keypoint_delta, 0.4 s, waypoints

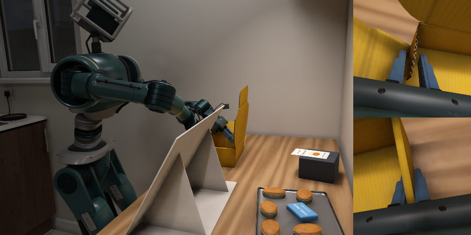R 135 403 1158, 53 83 -20, -35 0 -94, 10. L 245 387 1373, 66 69 -29, -40 0 -92, 22. Base. Camera 431, -1 20 98, 100 4 0

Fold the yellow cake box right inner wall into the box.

R500515501501498495504498504 L524410507454536513453540513 B500500500
